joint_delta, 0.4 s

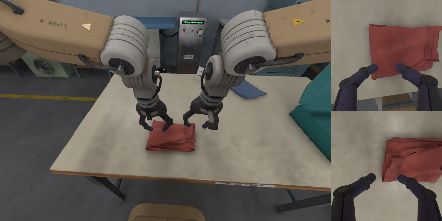R joints 125 9 -112 102 -64 19 94, 408 -95 87, 14 6 -99, 0 100 6, 41, tips 0 -29 146, 0 28 147. L joints 122 4 -108 99 -64 19 -86, 390 53 79, 9 -10 -99, -5 -99 10, 34, tips 0 26 146, 0 -25 147. Torso joints 384. Base. Camera 116 5 455, 70 4 -71, 6 -100 0

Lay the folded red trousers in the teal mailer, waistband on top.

R475430502453499472522501t500500500i500500500 L490493490514498457530501t500500500i500500500 B500500500
